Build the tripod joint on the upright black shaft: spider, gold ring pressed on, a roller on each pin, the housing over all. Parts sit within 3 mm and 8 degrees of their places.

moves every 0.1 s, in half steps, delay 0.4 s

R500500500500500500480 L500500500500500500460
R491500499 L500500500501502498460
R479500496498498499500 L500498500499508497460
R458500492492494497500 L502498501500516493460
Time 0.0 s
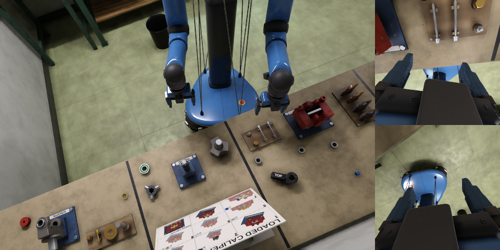C565 R466747384500600500400500495094e466713461 L560748370500600500400500495094e569708447

R437498488489492495500 L502500501502522489469
R421498483486490496500 L502500501501526487500
R413500480482488495500 L504498500501528487500
R409502479479488496500 L504498500503530485500
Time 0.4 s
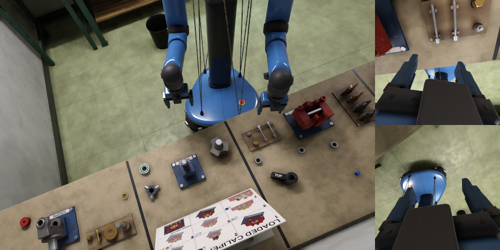C565 R463748384501600499400501493090e465713460 L560748370502600500400502499068e569708447

R408502481478490498500 L503498499503532485500
R412502482477492499500 L503500499504530486500
R421500483478492500500 L504500500505530484500
R438500486482494503500 L504498500505530484500
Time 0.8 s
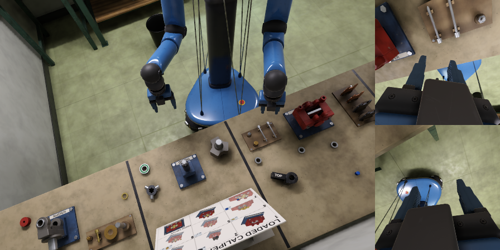C565 R445748380506599487401504485074e462713461 L560747371512599500403512520045e567708447

R459500490487496501500 L503498499507530485500
R477500495494498501500 L506498499507530485500
L504498500507530485500
R500498500499500502500 L504500500508530484500
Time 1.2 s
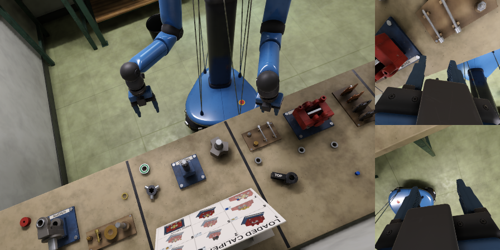C565 R426748375508595471403502478074e458713460 L561747371523597499412521543045e566708447

L504498500508530484500
L503498499509528487500
L503498499509524487500
L503498499508518488500
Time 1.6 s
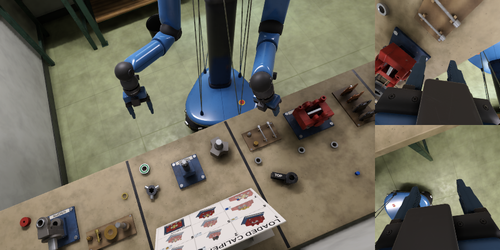C565 R422748374508594467403500476074e457713460 L562747370534594498428527564045e564708447

L502498501504512493500
L502500501502508497500
hold
hold
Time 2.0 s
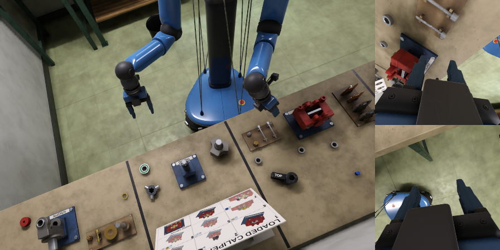C565 R422748374508594467403500476074e457713460 L563747370544590496446530578045e562707447

hold
B502499502
B506496507
B513491515
B519487522
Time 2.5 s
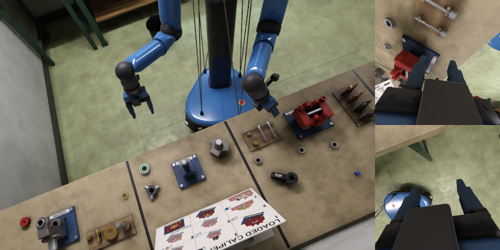C565 R422748374508594467403500476074e457713460 L563747370546589496450530582045e562707447

B525484528
B529481532
B532479536
B533478538
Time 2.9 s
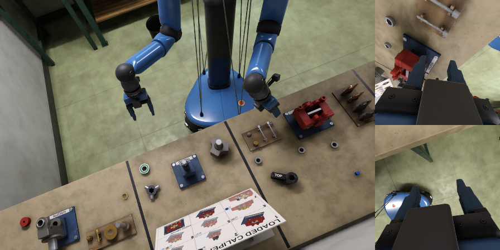C565 R423748372508594467403500475074e456713456 L564747370546589496449530581045e561707445

B534478539
B534479539
B532480537
B529481533
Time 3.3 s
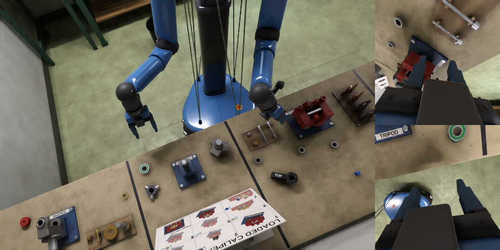C565 R428748351511594468406500466074e453713437 L568747362546589500442530576045e559707437

B525484528
B520487523
B514491517
B507494510
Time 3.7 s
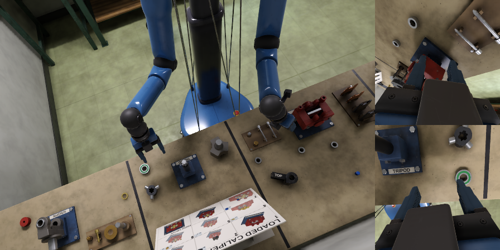C565 R438748325515594470411500455074e452713414 L576747353546589506433530568045e557707426

hold
hold
hold
hold
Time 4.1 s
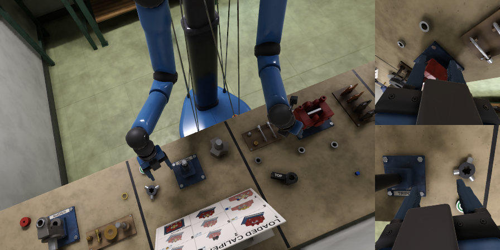C565 R447748306518594471415500447074e453713399 L582747346545589510427529562045e557707420

L499500497
hold
hold
hold
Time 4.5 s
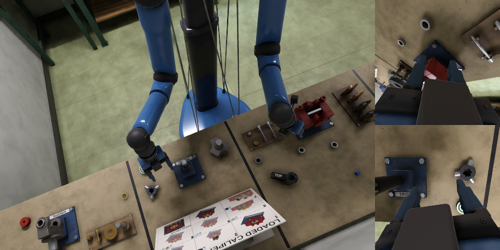C565 R447748306518594471415500447074e453713399 L582747347545589510427530561045e557707420

hold
R493502493
R481508481
R469516466
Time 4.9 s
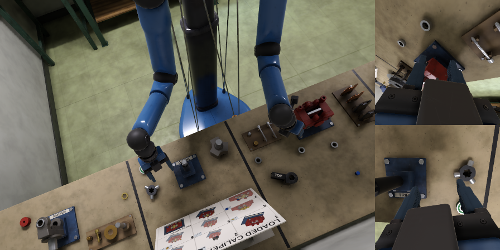C565 R447748306518594471415500447074e453713399 L582747346545589510427530562045e557707419

R460524455
R460530455
R466532464
R478526479
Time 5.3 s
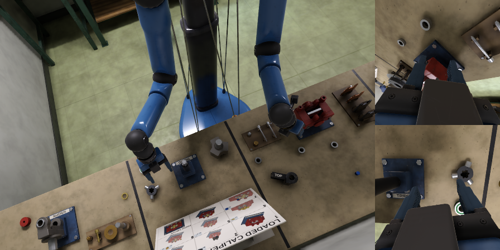C565 R445749304518594471415500447074e452712396 L582747347545589510427530561045e557707419

R489518491
R495510497
hold
hold
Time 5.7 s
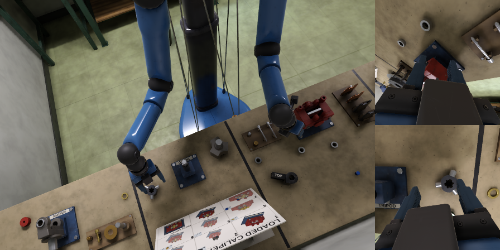C565 R437756295518594471415500447074e449710388 L582747347545589510427530562045e557707419

hold
R496516495500502500500
R493532493
R493532496500502500500
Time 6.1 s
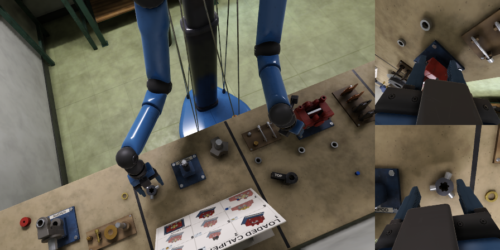C565 R435758293518594471415500447074e448709386 L582747347545589510427530562045e557707419

R497526498
R500524500
R500524500
R501514503
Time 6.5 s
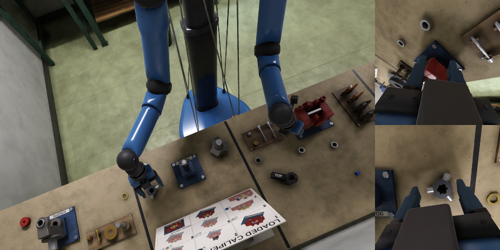C565 R434763292518594471415500447074e448709385 L582747347545589510427530562045e557707419

hold
hold
R500500500500500500460
R500500500500500500460
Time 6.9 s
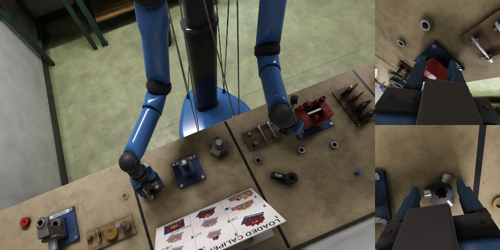C565 R434768292518594471415500448074e448709385 L582747347545589510427530562045e557707419

R500500500500500500460
hold
R500498500500500500460
R500498500500500500490
R500498500498500499490
R500498500498500499490
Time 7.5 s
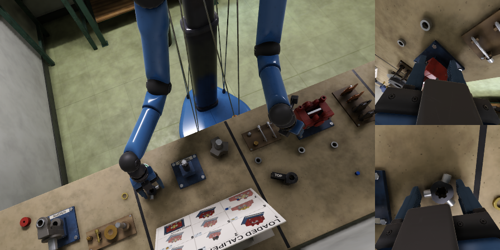C565 R434768292518594471415500448064e448709385 L582747347545589510427530562045e557707419

R499498502500500500500
hold
hold
R500498500
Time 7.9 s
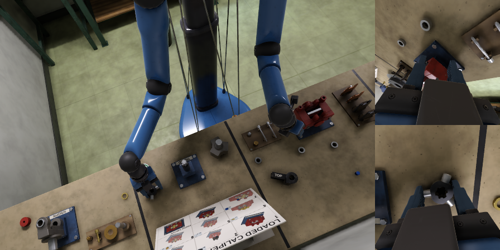C565 R434768292518594471415500448056e448709386 L582747347545589510427530562045e557707419

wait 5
R500496500
hold
hold
hold
R500486500
R502472501500502500500
R508448505501508498500
R519424512502516497500
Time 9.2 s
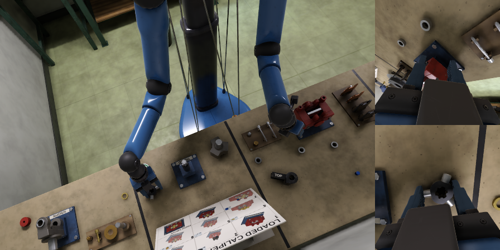C565 R434768292518594471415500448056e448709385 L582747347545589510427530562045e557707419

R531410515501522498500
R542406520503526499500
R549406524503528499500
R555410528501526498500
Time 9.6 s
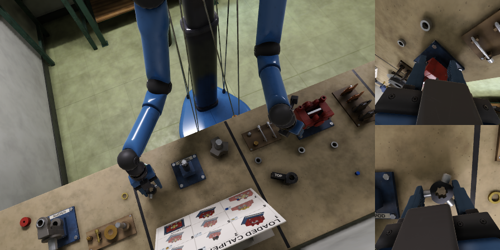C565 R435762292518594470413501450056e448709386 L582747347545589510427530562045e557707419

R565418532501526498500
R571426534501530498500
R578438538500532500500
R583454541499532502500
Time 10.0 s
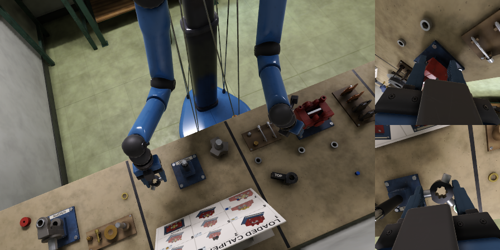C565 R443742296512594469405502468056e452710389 L582747347545589510427530562045e557707419

R578476538499532502500
R567494533499530502500
R544504524500522500500
R523508512500514500500
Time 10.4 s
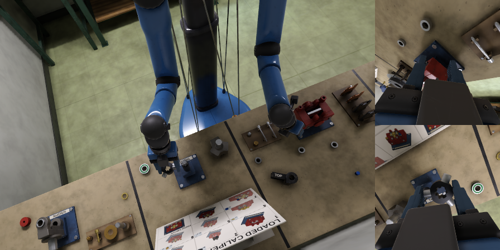C565 R461724305504594467400502493056e456711392 L582747347545589510427530562045e557707419

R508506505
R503502502500502500500
hold
hold
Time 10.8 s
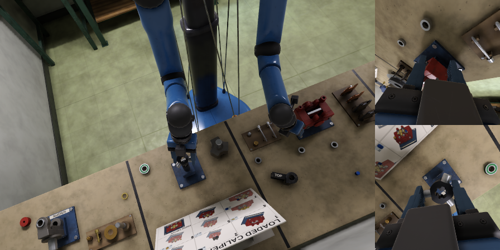C565 R473723311496594466401500513056e461712396 L582747347545589510427530562045e557707419

R494504498
R488510497499502502500
R492514497
R497514501
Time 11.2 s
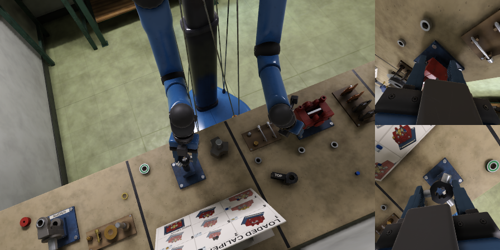C565 R474724312495594466401500515056e461712397 L582747347545589510427530562045e557707419

R499516502
R500520500
R502524501
R502526501
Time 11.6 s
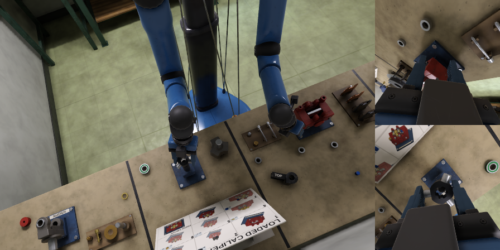C565 R472727311494594466401500516056e460713398 L582747347545589510427530562045e557707419

R499524502
R499522502
R500512500
hold
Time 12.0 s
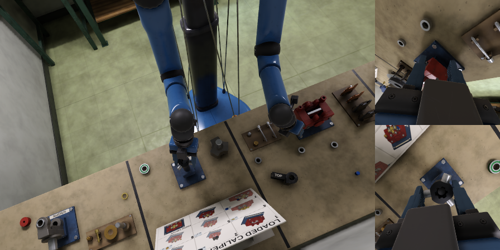C565 R472732311494594466401500516056e460713400 L582747347545589510427530562045e557707419

hold
R500502500500500500517
hold
hold
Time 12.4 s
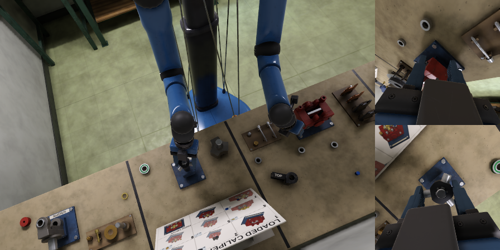C565 R472736311494594466401500516056e459713402 L582747347545589510427530562045e557707419

hold
hold
hold
hold
hold
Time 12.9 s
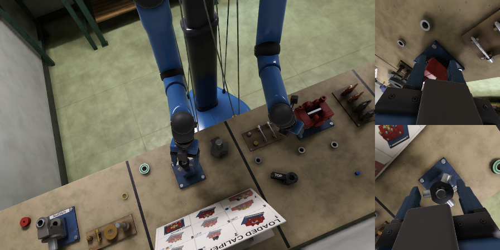C565 R472736311494594466401500516073e459713403 L582747347545589510427530562045e557707419

R500486500
R500472500500500500472
R499460502
R496454500
R481450493
R465454487
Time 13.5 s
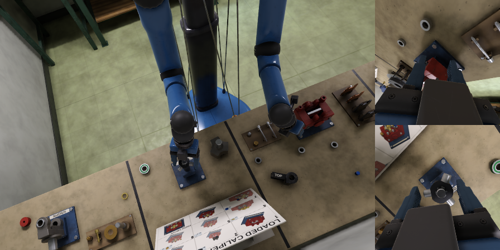C565 R472735311494594466401500516073e459713402 L582747347545589510427530562045e557707419

R448472481500502500500
R432494476
R420514473499502502500
R413530468
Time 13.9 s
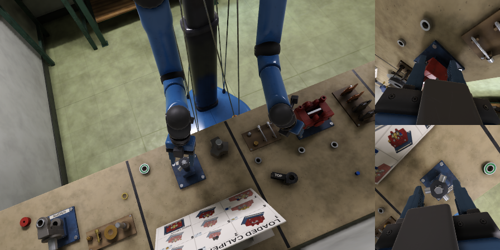C565 R469724310494594465401500516052e460712397 L582747347545589510427530562045e557707419

R412542467
R412548470497502501500
R414550471
R417552470
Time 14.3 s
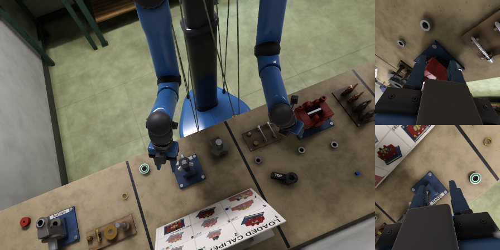C565 R454724304494594465402500517045e457712393 L582747347545589510427530562045e557707419

R417554470499502502500
R418556469
R420558470497502501500
R421556471
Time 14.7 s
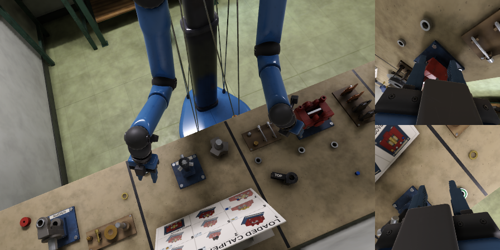C565 R434735297493593465402500518045e453711391 L582747347545589510427530562045e557707419

R426556474499502502500
R434554477499502502500
R456540484
R477522492
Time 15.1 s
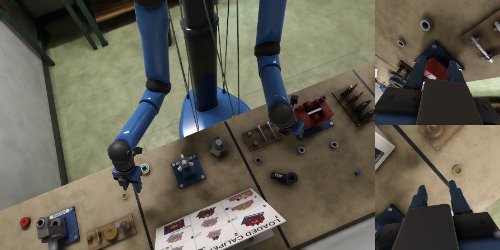C565 R418746291493593464402500519045e447709386 L582747347545589510427530562045e557707419

R492510497
R498502499
hold
hold
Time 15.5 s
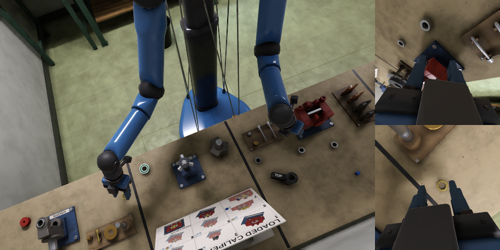C565 R403758286492593464402500520045e441706380 L582747347545589510427530562045e557707419

hold
hold
R500500500
hold
R500500500
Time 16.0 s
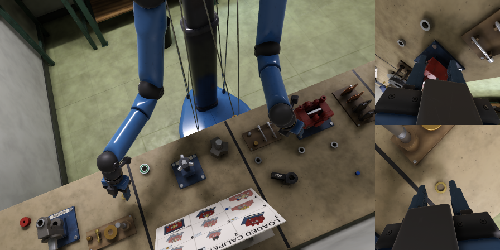C565 R403759286492593464402500520045e441706380 L582747347545589510427530562045e557707419

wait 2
R496526500498502499500
R491548496
R492544497
R498528499
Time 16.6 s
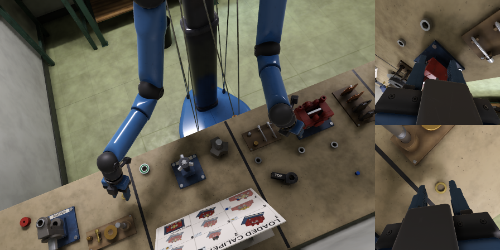C565 R403759285492593464402500520045e441706380 L582747347545589510427530562045e557707419

R502514501
hold
hold
R500500500500500500460
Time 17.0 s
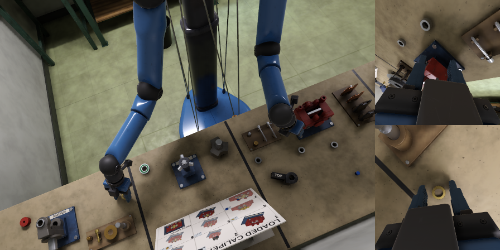C565 R401768285492593463402500521045e440705379 L582747347545589510427530562045e557707419

R500500500500500500460
R500500500500500500460
R500500500500500500460
R500500500500500500471
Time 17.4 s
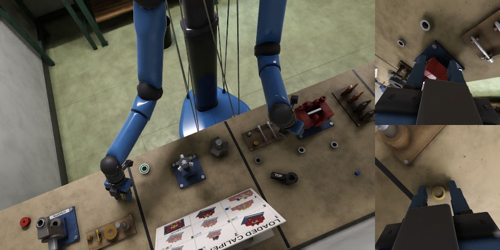C565 R401769285492593463402500521045e440705379 L582747347545589510427530562045e557707419

hold
hold
hold
R499488502 L508502498503504499500
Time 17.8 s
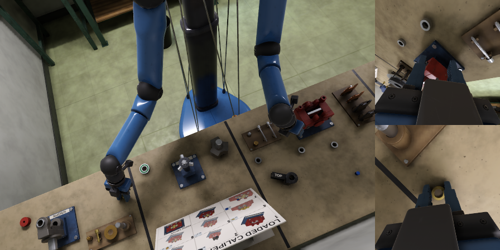C565 R401769285492593463402500521028e440705379 L582747347545589510427530562045e557707419

R502476501 L519504493507510497500
R514464504 L534506481510518495500
R530454509500498500500 L546508470513524491500
R549444517 L556512465515526491500
R566438523500498500500 L564516463518528490500
R577436528 L572518470518530490500
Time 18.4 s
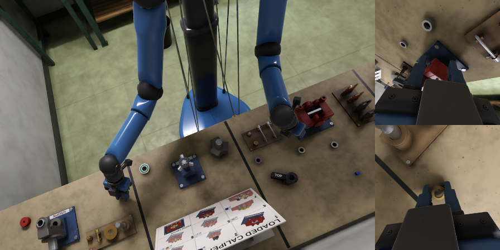C565 R402765285492593463402500521027e440705379 L585747345547588511431528566045e557707419

R582436529501498498500 L578518479518532490500
R583436530 L582518491516532489500
R583440530500498500500 L583518501516530489500
R585442531 L580514509518530490500
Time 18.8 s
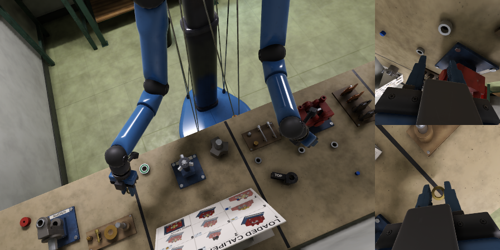C565 R414752289492592463402500520027e445708385 L598751338555583512448523582045e560704411

R585444531501498498500 L575510513518530490500
R588446530 L563510512515528491500
R588448530500498500500 L547510509513526491500
R591456532500496500500 L528508504510518492500
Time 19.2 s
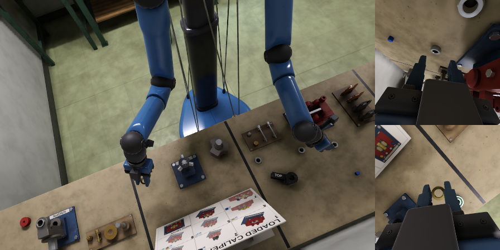C565 R432738296492592462402500519027e451711391 L616755336563577509471513595045e565702409

R589464531 L513506501508510495500
R578482526501498498500 L506504499504506498500
R565502520
R545512515
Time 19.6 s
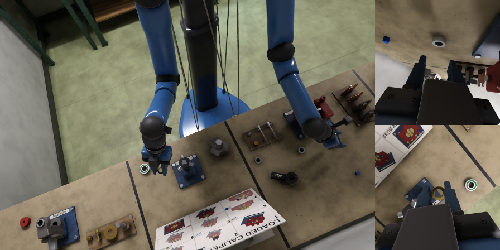C565 R452727303493592462402500517027e456712395 L629757339569572505491502600045e568703412

R530514509500498500500
R514510504
R503504502
hold
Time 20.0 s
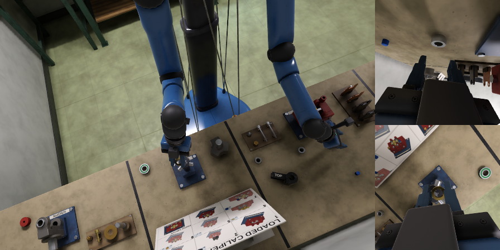C565 R468724309494593463401500516027e459712397 L630758338571571504495500600045e568703412

hold
R500506500 L495518497
R500514500 L493536493
R500518500 L494534494
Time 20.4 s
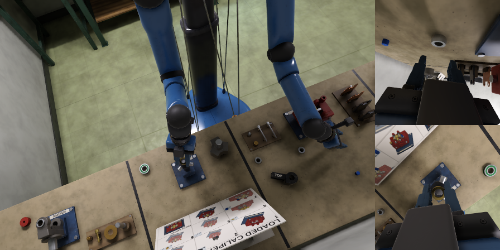C565 R470726310494593463401500515027e460713399 L630758338571571504495500600045e568703412

R500516500 L498524496
R500514500 L500520500
R499512502 L499516502
R499512502501500498500 L499510502
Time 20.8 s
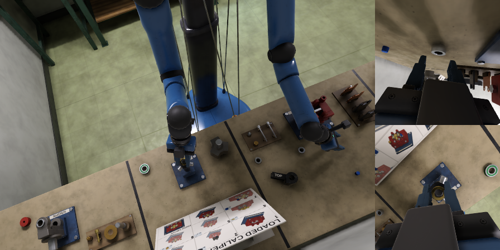C565 R470728310494593463401500515027e460713400 L629763337571571504495500600045e568703411

hold
hold
hold
hold
